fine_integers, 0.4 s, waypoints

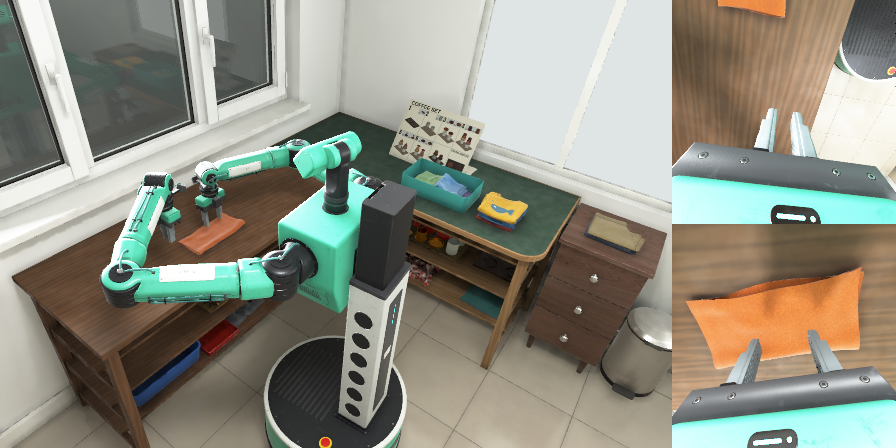R 631 -41 829, 0 0 -100, -1 -100 0, 59. L 560 224 944, 0 -1 -100, -100 8 0, 18. Base. Camera -541 1024 1963, 40 -70 -60, -85 -53 5
63128,-4093,82940,-31412,169,18,5947,56043,22398,94373,21325,-22994,44,1840,0,0,0

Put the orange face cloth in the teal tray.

62917,-2705,79981,-31399,303,-136,5947,56025,22311,94367,21326,-22993,44,1840,-2,-6,0
